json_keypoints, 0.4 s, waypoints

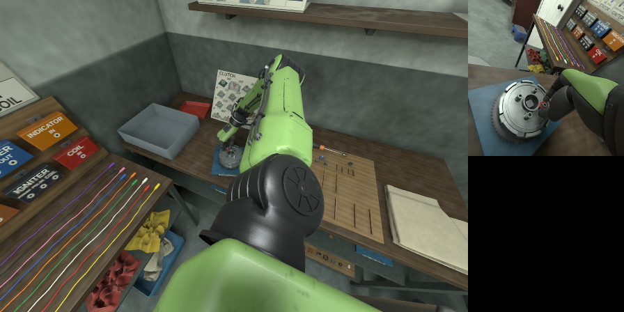R 327 -538 90, 0 0 -100, 59 80 -1, 8, tips 15 30 125, 15 63 126, 7 43 67, -10 42 59. Base. Head -66 52. Camera 80 -69 701, 25 -56 -79, -91 -41 0
{"arm": {"points": [327.6, -537.0, 210.1, 319.0, -548.7, 90.2, 335.6, -526.4, 90.0], "thumb": [15.0, 30.4, 124.5], "index": [15.1, 63.1, 125.9], "middle": [6.8, 43.5, 67.0], "ring": [-9.8, 41.6, 58.8]}, "base": [0.0, 0.0, 0.000], "head": [-1.153, 0.909]}

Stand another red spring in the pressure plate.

{"arm": {"points": [327.9, -537.3, 209.8, 317.8, -550.8, 89.9, 337.2, -524.5, 89.7], "thumb": [15.0, 27.4, 124.5], "index": [14.4, 66.8, 125.9], "middle": [6.8, 43.4, 70.4], "ring": [-9.7, 40.3, 65.1]}, "base": [0.1, 0.0, 0.000]}
